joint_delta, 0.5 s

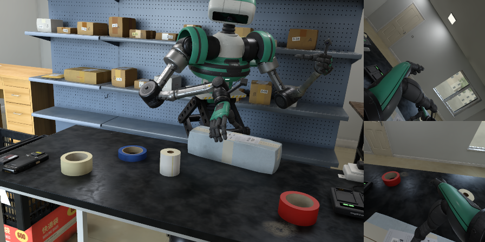R joints 17 45 -22 123 6 -83 103, 523 -258 887, 45 27 -85, 55 -83 3, 96, tips 15 -36 106, 21 130 107, 4 130 108, -13 131 104, -30 123 86. L joints 27 22 -4 116 89 -49 51, 505 70 1174, -9 -99 13, -99 8 -8, 96, tips 15 12 123, 21 -106 124, 4 -106 125, -13 -107 122, -28 -104 102. Torso joints 250. Camera 1390 -910 1244, -86 43 -28, 44 90 5

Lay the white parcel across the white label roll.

R509452414641450288515500t500500500i500500500m500500500r500500500l500501498 L500500499500499500501500
